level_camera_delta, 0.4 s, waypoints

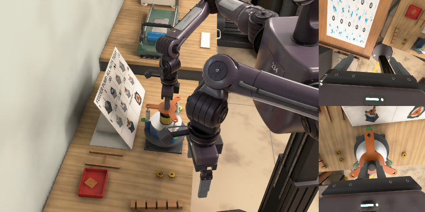R 72 1036 1186, 0 100 0, 12 0 99, 23. L 117 704 561, 0 100 0, -14 0 99, 110. Base. Camera 1245, 2 66 75, 100 -4 0

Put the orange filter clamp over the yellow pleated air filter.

R500502499500500500477 L501500500500500500500 B500500500
